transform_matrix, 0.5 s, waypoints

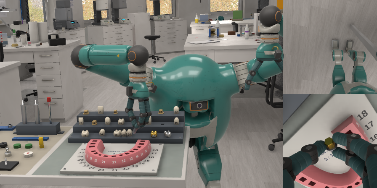R 514 -260 99, 6 -6 -100, 75 66 0, 7, tips 0 -13 145, 12 12 146, -12 11 146. L 499 200 208, 0 0 -100, 0 -100 0, 126, tips 0 75 145, 12 -74 147, -12 -74 147. Base. Camera 1867 -270 510, -97 2 -22, 3 100 -4
right matrix: -0.654 0.755 0.057 0.514 0.752 0.656 -0.063 -0.260 -0.085 0.002 -0.996 0.099; gripper: 0.007; thumb: 0.000 -0.013 0.145; index: 0.012 0.012 0.146; middle: -0.012 0.011 0.146
left matrix: 1.000 0.000 0.000 0.499 0.000 -1.000 -0.002 0.200 0.000 0.002 -1.000 0.208; gripper: 0.126; thumb: 0.000 0.075 0.145; index: 0.012 -0.074 0.147; middle: -0.012 -0.074 0.147
base: 0.000 0.000 0.000

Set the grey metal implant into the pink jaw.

right matrix: 0.087 0.994 -0.070 0.550 0.915 -0.052 0.401 -0.262 0.395 -0.099 -0.913 0.099; gripper: 0.000; thumb: 0.000 -0.008 0.143; index: 0.012 0.007 0.144; middle: -0.012 0.006 0.144
left matrix: 1.000 -0.001 0.000 0.499 -0.001 -1.000 -0.002 0.199 0.000 0.002 -1.000 0.208
